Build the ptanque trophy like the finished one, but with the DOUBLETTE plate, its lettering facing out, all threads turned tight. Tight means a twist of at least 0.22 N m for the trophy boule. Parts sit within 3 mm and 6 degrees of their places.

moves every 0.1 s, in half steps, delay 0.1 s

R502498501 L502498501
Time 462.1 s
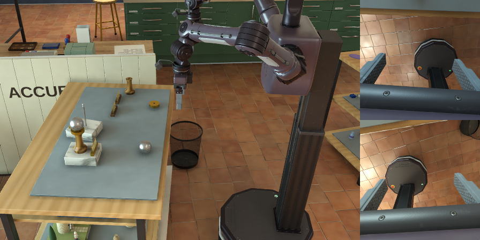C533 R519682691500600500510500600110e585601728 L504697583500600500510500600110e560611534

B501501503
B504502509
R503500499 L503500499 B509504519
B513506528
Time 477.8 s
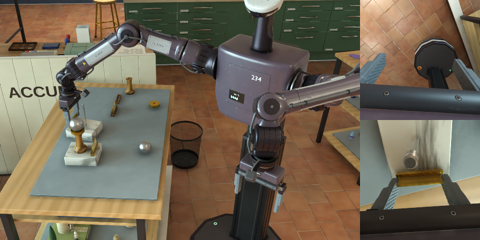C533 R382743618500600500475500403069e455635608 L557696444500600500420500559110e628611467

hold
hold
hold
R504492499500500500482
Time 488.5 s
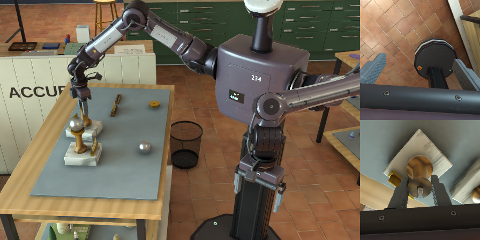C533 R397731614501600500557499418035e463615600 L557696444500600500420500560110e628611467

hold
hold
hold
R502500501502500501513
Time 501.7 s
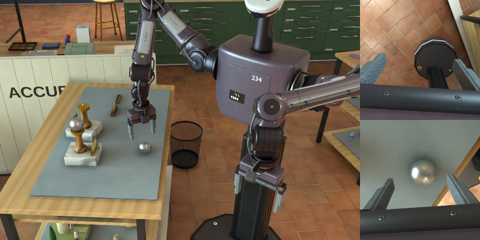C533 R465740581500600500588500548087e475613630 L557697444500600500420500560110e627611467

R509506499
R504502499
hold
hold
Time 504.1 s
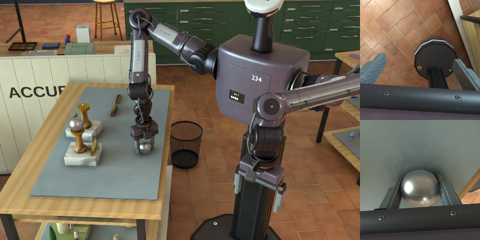C533 R467758581500600500588500548054e465631630 L557696444500600500420500560110e627611467

R502498501499500502490
R502498501500500500490
hold
hold
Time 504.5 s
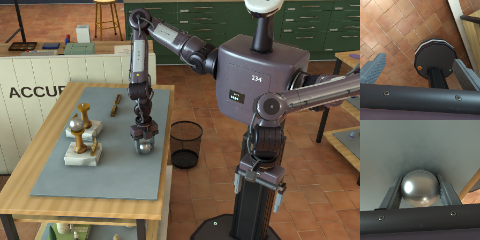C533 R467758581500600500588500548054e465631630 L557696444500600500420500560110e627611467

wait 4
R503496499
hold
hold
R502498501
hold
R501492503
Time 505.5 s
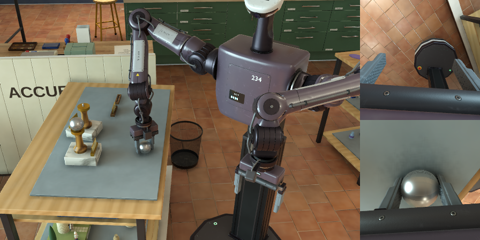C533 R466758580500600500588500548054e465632630 L557696444500600500420500560110e627611467

R494472506
R483450511500496500500
R460434522500486500500
R437430532500476500500
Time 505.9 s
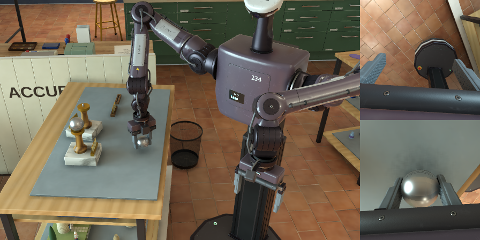C533 R463751582500600500587500550054e467625629 L557696444500600500420500560110e627611467

R422434538500470500500
R419440541500470500500
R417446542500470500500
R414448543500470500500
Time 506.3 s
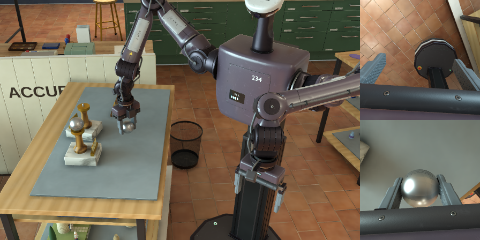C533 R446737590500600500573500568054e477610628 L557696444500600500420500559110e627611467

R414450543499470502500
R414452543499470502500
R414452543502470501500
R413454545502470501500e483484443
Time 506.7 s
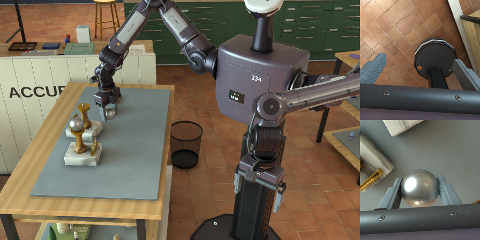C533 R425726600500600499556500583054e479605625 L557696444500600500420500560110e627611467

R411458544499470502500e476480408
R415460541499472502500e471494404
R425466536500476500500e467514433
R437476532500482500500e469524463
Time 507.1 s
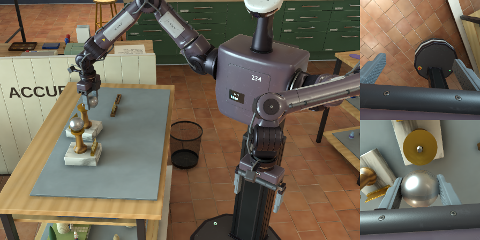C533 R406718609501600500536500593054e475602609 L557697444500600500420500560110e627611467

R459488524e476522485
R480496514
R491498507
R497496501501500503500
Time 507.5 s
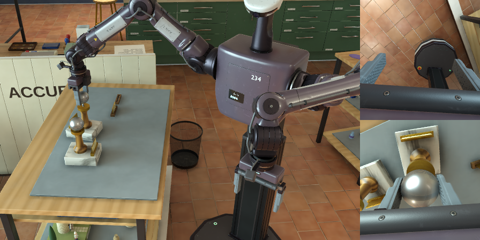C533 R397716614501600500530500595054e470607604 L557696445500600500420500560110e628611467

hold
hold
R504498501
hold
